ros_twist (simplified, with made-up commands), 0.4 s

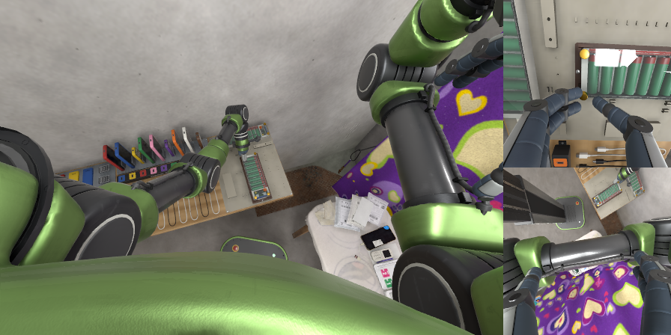R 272 -207 1622, 0 0 -100, 100 0 0, 126, tips 0 -75 146, 12 74 147, -12 74 147. L 545 130 912, -1 0 -100, -92 -38 1, 14, tips 0 16 146, 12 -15 147, -12 -15 147. Base. Head 10 66. Camera 95 10 1814, 40 7 -91, 17 -99 0

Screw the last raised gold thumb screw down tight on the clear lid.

right_twist: {linear: {x: 0.000, y: 0.001, z: 0.000}, angular: {x: 0.00, y: 0.00, z: 0.00}}
right_gripper: {position: 0.126}
right_thumb: {thumb_x: 0.000, thumb_y: 0.000, thumb_z: 0.000}
right_index: {index_x: 0.000, index_y: 0.000, index_z: 0.000}
right_middle: {middle_x: 0.000, middle_y: 0.000, middle_z: 0.000}
left_twist: {linear: {x: 0.010, y: -0.007, z: -0.008}, angular: {x: 0.02, y: 0.00, z: 1.97}}
left_gripper: {position: 0.015}
left_thumb: {thumb_x: 0.000, thumb_y: 0.000, thumb_z: 0.000}
left_index: {index_x: 0.000, index_y: 0.000, index_z: 0.000}
left_middle: {middle_x: 0.000, middle_y: 0.000, middle_z: 0.000}
cmd_vel: {linear: {x: 0.000, y: 0.000}, angular: {z: 0.000}}
head: {pan: 0.00, tilt: 0.00}
